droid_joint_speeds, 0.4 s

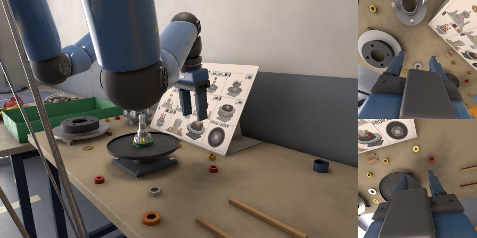R joints -34 10 102 -5 -105 37, 448 12 154, 14 0 -99, -7 -100 -1, 55. L joints 26 9 110 0 -110 0, 462 398 186, 14 7 -99, 43 -90 0, 68. Torso joints 837. Base. Camera -62 -528 341, 62 74 -26, 76 -65 -2

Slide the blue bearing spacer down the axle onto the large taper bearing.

[0.52, -0.01, -0.22, 0.03, 0.46, -0.72, 0.42, 0.00, 0.00, 0.00, 0.00, 0.00, 0.00, 0.28, 0.000, 0.000, 0.000, 0.000]
